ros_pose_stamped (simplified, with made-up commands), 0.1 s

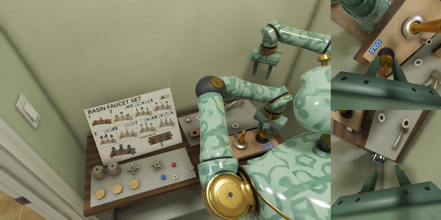R 596 -192 1080, 0 0 -100, 76 65 0, 49. L 363 -99 943, 0 0 -100, 88 48 0, 35. Base. Camera -97 381 1675, 71 -9 -70, -23 -97 -10
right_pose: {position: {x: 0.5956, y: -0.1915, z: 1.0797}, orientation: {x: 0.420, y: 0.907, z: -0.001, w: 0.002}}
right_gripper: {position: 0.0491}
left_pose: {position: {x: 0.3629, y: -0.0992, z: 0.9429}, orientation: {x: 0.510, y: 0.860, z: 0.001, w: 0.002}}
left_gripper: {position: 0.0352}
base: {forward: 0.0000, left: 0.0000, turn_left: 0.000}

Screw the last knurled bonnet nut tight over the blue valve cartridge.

right_pose: {position: {x: 0.5949, y: -0.1919, z: 1.0801}, orientation: {x: 0.420, y: 0.907, z: -0.001, w: 0.002}}
left_pose: {position: {x: 0.3612, y: -0.1004, z: 0.9434}, orientation: {x: 0.510, y: 0.860, z: 0.000, w: 0.001}}
left_gripper: {position: 0.0462}
